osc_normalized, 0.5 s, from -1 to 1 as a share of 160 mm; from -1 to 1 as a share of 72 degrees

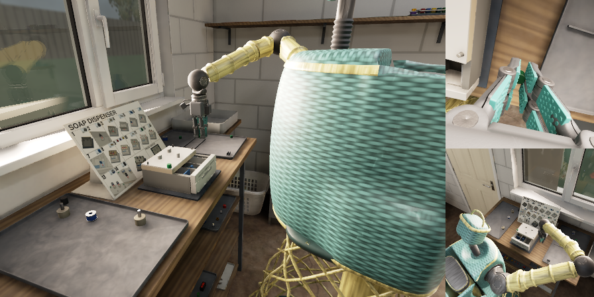R 600 -97 1038, 0 -1 -100, 27 -96 1, 11. Base. Camera -110 729 1397, 54 -76 -37, -81 -58 -1

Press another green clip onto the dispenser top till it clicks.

[-0.150, 0.516, 0.006, 0.000, 0.000, 0.000, 1.00, 0.000, 0.000, 0.000]
